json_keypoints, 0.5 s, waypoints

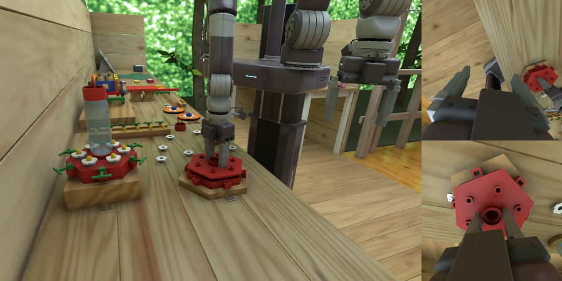R 323 100 70, 0 0 -100, -1 -100 0, 48. L 236 424 266, 1 0 -100, 57 -82 0, 94. Base. Camera 819 589 405, -64 -67 -37, -73 68 4
{"right": {"points": [322.9, 100.7, 190.3, 323.1, 134.4, 70.1, 322.3, 66.0, 70.4]}, "left": {"points": [235.3, 423.7, 386.4, 269.0, 377.4, 266.5, 203.8, 470.9, 266.3]}, "base": [0.0, 0.0, 0.000]}

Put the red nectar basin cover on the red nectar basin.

{"right": {"points": [322.6, 100.1, 183.4, 322.8, 129.0, 63.3, 322.2, 70.5, 63.4]}, "left": {"points": [235.3, 423.4, 386.4, 268.9, 377.3, 266.4, 203.7, 470.8, 266.3]}, "base": [-0.2, 0.1, 0.000]}
